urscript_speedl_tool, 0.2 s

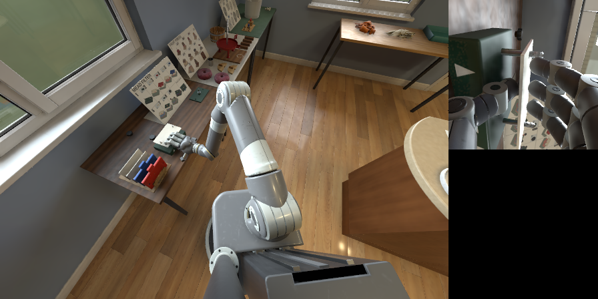R -330 778 522, -91 16 37, -14 -99 6, 11, tips 0 -18 175, 30 16 178, 0 16 178, -30 16 178. Base. Camera 1605, 0 86 51, 100 0 0

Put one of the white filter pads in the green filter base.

speedl(in_tool([0.000, 0.000, 0.000, 0.00, 0.00, 0.00]), a=5)
rq_move(250)
set_thumb([0.000, 0.023, 0.004])
set_index([0.000, -0.026, -0.001])
set_middle([0.000, -0.023, 0.002])
set_ring([0.000, -0.029, 0.000])
set_base([0.000, 0.000, 0.00])
